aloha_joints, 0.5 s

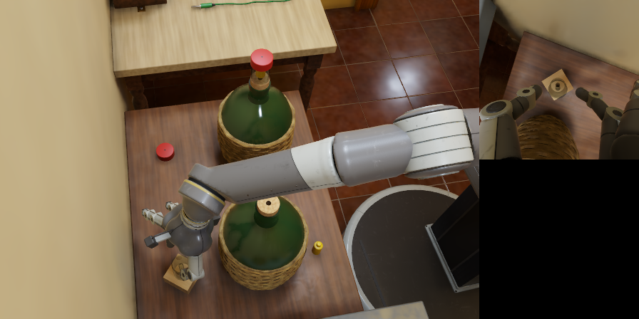R joints -13 61 -27 70 30 49 35, 822 -11 142, 28 7 -96, 25 -97 0, 60, tips 0 -43 176, 30 124 157, 0 40 178, -30 125 157. Torso joints 700. Base. Camera 793 376 1210, -13 -49 -86, -97 22 2
[-0.222, 1.071, -0.476, 1.215, 0.522, 0.852, 0.618, 0.39, 0.000, -0.043, 0.176, 0.030, 0.124, 0.157, 0.000, 0.040, 0.178, -0.030, 0.125, 0.157, 0.700, 0.000, 0.000, 0.000]

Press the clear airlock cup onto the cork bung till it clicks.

[-0.197, 1.159, -0.432, 1.194, 0.577, 0.761, 0.612, 0.39, 0.000, -0.043, 0.176, 0.030, 0.124, 0.158, 0.000, 0.040, 0.178, -0.030, 0.125, 0.157, 0.700, 0.000, 0.000, 0.000]
